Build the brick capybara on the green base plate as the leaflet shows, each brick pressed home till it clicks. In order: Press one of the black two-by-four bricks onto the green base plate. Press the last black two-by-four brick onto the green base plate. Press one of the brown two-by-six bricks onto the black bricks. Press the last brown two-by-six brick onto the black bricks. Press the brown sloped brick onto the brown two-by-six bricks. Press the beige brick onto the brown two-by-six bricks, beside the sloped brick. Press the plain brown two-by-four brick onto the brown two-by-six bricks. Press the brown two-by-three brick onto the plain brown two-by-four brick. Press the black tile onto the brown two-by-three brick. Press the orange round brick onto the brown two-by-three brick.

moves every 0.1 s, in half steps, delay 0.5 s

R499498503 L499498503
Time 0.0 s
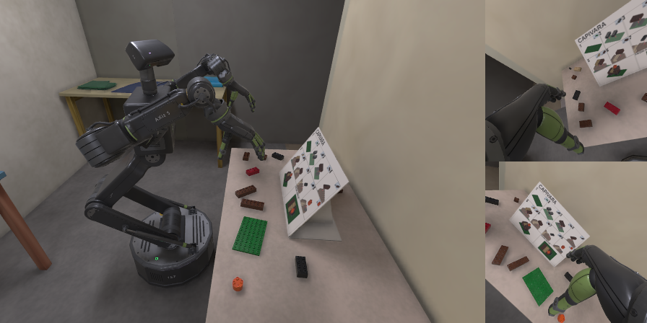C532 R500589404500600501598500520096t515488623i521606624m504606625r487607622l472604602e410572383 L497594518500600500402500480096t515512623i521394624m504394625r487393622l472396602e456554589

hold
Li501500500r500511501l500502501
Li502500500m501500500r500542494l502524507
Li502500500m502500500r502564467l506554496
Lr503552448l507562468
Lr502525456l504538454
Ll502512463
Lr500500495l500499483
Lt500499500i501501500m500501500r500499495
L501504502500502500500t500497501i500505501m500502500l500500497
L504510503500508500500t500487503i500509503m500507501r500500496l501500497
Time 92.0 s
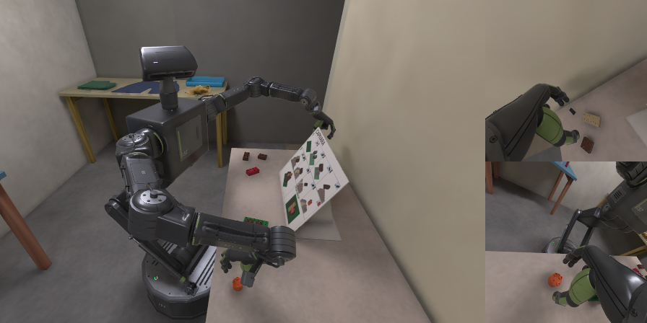C532 R500657350499600499419500559062t515509625i524585625m506585625r490540566l479539560e451592343 L604628523499600500400499501062t515491624i523415625m506415625r490460566l478461560e516578565

L497532499500532500500
L500548500500532500500e506514495
L500562500500532500500e510522493
L497566499502530499500e510528493
L497566499502530499500
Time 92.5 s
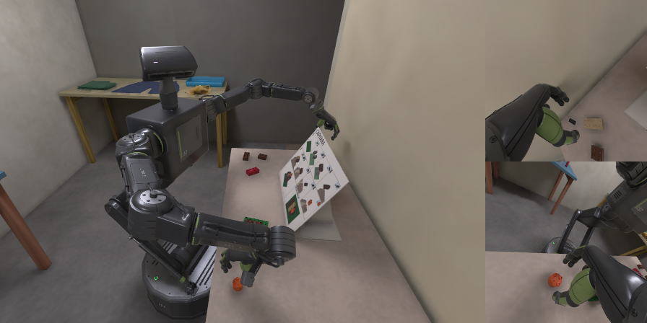C532 R500656350499600499419500559062t515509625i524585625m506585625r490540566l479539560e451592343 L606628522500600500405500531062t515491624i523415625m506415625r490460566l478461560e515581566

L498566501500526500500
L498560501499520498500
L497542499500512500500
L497522499
L497506499
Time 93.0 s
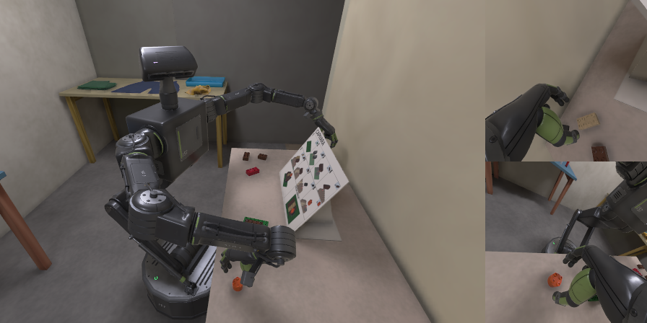C532 R500657350499600499419500559062t515509625i524585625m506585625r490540566l479539560e451592343 L606644522500600500418499557062t515491624i523415625m506415625r490460566l478461560e518588564

hold
hold
hold
hold
R496500497 L497496499
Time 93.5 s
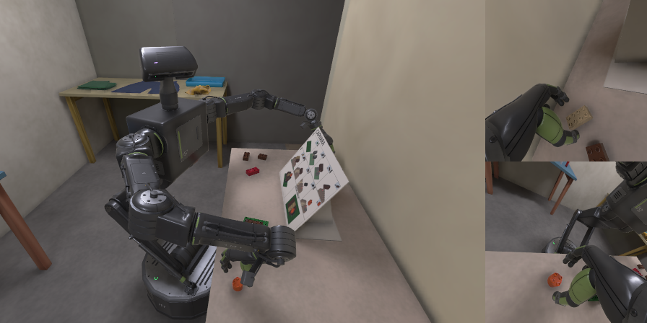C532 R500656350499600499419500559062t515509625i524585625m506585625r490540566l479539560e451592343 L606656522499600500426499567062t515491624i523415625m506415625r490460566l478461560e519593563

L496496497
hold
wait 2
L499508498t500494500i500506500m500505500
L498520496
L498530496t500494500m500505500
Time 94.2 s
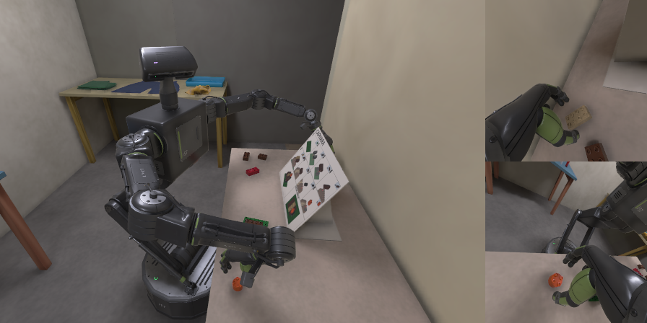C532 R500657350499600499419500559062t515509625i524585625m506585625r490540566l479539560e451592343 L605656522499600500426500567062t515491624i523415625m506415625r490460566l478461560e519593563

L498534496t500496500i500505500m500505500
L499530498t500496500i500505500m500505500
L497522499i500505500m500505500
L497510499t500496500i500505500m500505500
L499500498501500497500i500504500m500505500
Lt500496500i500504500m500505500
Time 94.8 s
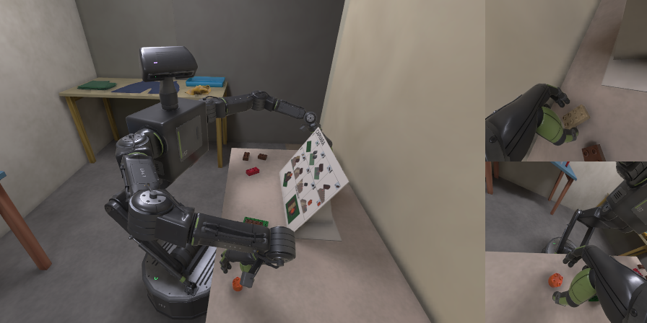C532 R500657350499600499419500559062t515509625i524585625m506585625r490540566l479539560e451592343 L606661522499600500426499567050t515485624i523420625m506420626r490460566l478461560e520596562

L498496501500500500500t500496500i500504500m500505500
Li500504500m500505500
Lt500496500i500504500m500505500
Lt500496500i500504500m500506500
Lt500501500i500504500m500500499
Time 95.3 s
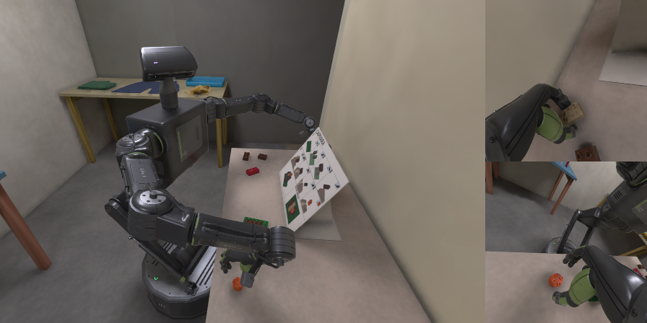C532 R500657350499600499419500559062t515509625i524585625m506585625r490540566l479539560e451592343 L606666521500600500426500567038t515480624i523428625m506428625r490460566l478461560e520597561

Lt500496500i500501500m500503499
Lt500488498i499504499m500505498r500500498l500500498
Lt501480495i499506498m500509497r500500497l501500497
Lt501479494i499508497m500510496
Lt502479494i499510497m499512496r500500497l501499497
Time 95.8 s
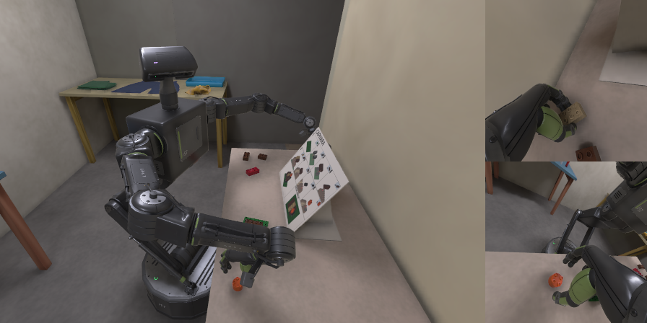C532 R500657350499600499419500559062t515509625i524585625m506585625r490540566l479539560e451592343 L606666521500600500426500567029t515477625i524433625m506434626r490460566l478461560e521597561

L497492499m499512496r500500497
L497482499r500500497l501500498
L497462499r500500497l500500498e497478504
L496446500
L490436498500506500500r500499497l500500498
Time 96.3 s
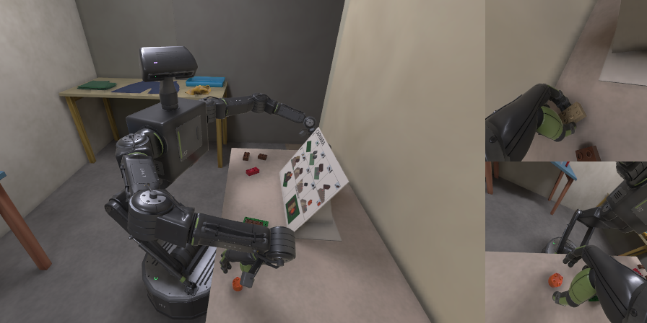C532 R500657350499600499419500559062t515509625i524585625m506585625r490540566l479539560e451592343 L606666521500600500426500567026t515475624i523434625m507434625r490460564l479461557e521597561

L481436498500510500500
L465432497500514500500l500499498
L448434495500518500500r499499498
L429436493500518500500
L415440491498518501500
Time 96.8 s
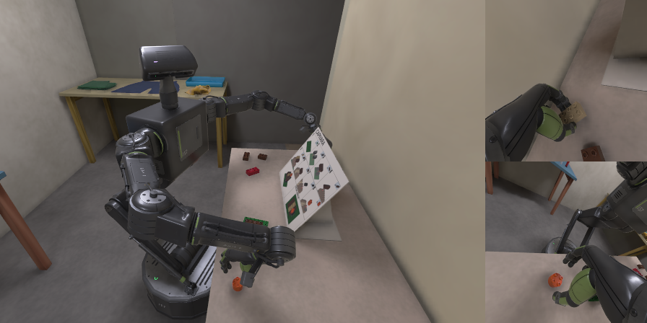C532 R500657350499600499419500559062t515509625i524585625m506585625r490540566l479539560e451592343 L606659521500600500426500567026t516475624i523434625m506435626r490460560l479460554e520593562

L407456488499518503500t501480495r500498499l500499499
L403474486501518502500
L404490483501518502500
L407496479498518501500
L410498476498518501500
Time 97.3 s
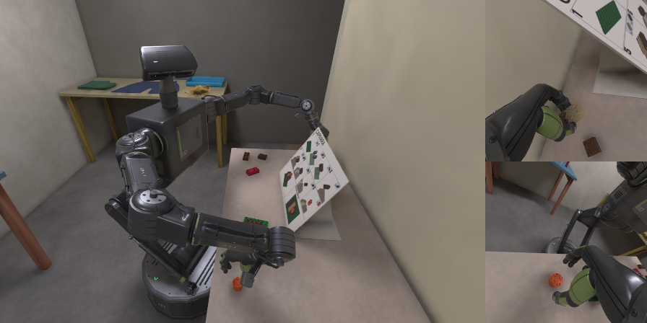C532 R500657350499600499419500559062t515509625i524585625m506585625r490540566l479539560e451592343 L592640520500600500437500578026t516475624i523434625m506435626r490459556l478459551e509588574

L414500471501518502500
L418500465501518502500t500479494
L424498460499518503500
L429498455498518501500
L433498451498518501500
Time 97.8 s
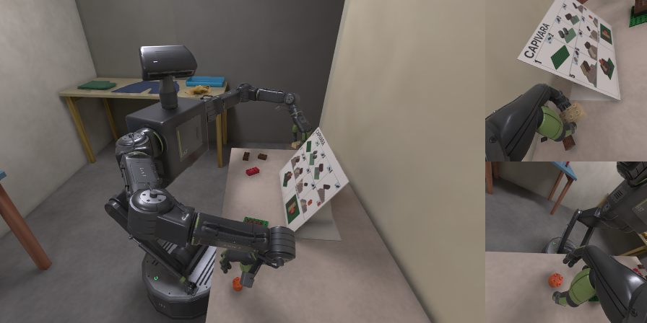C532 R500657350499600499419500559062t515509625i524585625m506585625r490540566l479539560e451592343 L570635517501600500449500586026t516476625i523434625m506435626r490457556l478458551e498591582

L437498446500518500500
L441498440501518502500
L445498434501518502500
L451498428498518501500
L456498426497518499500
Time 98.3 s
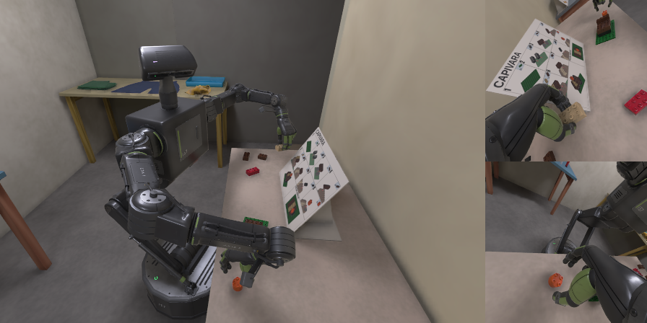C532 R500657350499600499419500559062t515509625i524585625m506585625r490540566l479539560e451592343 L546635506500600500466500594026t515476624i523434625m506435626r490457556l478458551e492592586

L458498420500516500500e556468456
L463500416500516500500e563460446
L468502413500518500500
L471520410500518500500
L473538406497518499500
